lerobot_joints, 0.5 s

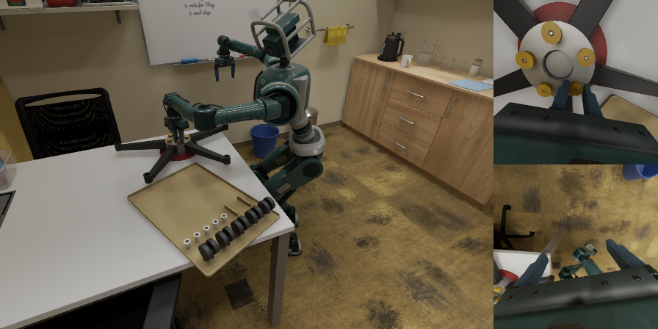R joints 111 80 -88 110 -79 110 -104, 368 -401 232, 1 0 -100, -70 -72 -1, 110. L joints 92 33 -95 85 92 -86 -61, 520 154 84, 0 0 -100, -92 40 0, 25. Torso joints 250. Base. Camera 84 1298 733, 8 -83 -56, -100 -9 -1
{"right_j1.pos": 111.0, "right_j2.pos": 80.2, "right_j3.pos": -87.6, "right_j4.pos": 109.7, "right_j5.pos": -78.8, "right_j6.pos": 109.9, "right_j7.pos": -104.3, "right_grip.pos": 100, "left_j1.pos": 91.5, "left_j2.pos": 32.6, "left_j3.pos": -94.7, "left_j4.pos": 85.3, "left_j5.pos": 91.6, "left_j6.pos": -86.2, "left_j7.pos": -61.1, "left_grip.pos": 23, "t1.pos": 250.3, "forward.pos": 0.0, "left.pos": 0.0, "turn_left.pos": 0.0}

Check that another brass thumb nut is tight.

{"right_j1.pos": 110.9, "right_j2.pos": 80.3, "right_j3.pos": -87.8, "right_j4.pos": 109.8, "right_j5.pos": -78.9, "right_j6.pos": 109.7, "right_j7.pos": -104.3, "right_grip.pos": 100, "left_j1.pos": 90.7, "left_j2.pos": 32.6, "left_j3.pos": -93.7, "left_j4.pos": 85.2, "left_j5.pos": 90.9, "left_j6.pos": -86.7, "left_j7.pos": -122.5, "left_grip.pos": 6, "t1.pos": 252.0, "forward.pos": 0.0, "left.pos": 0.0, "turn_left.pos": 0.0}
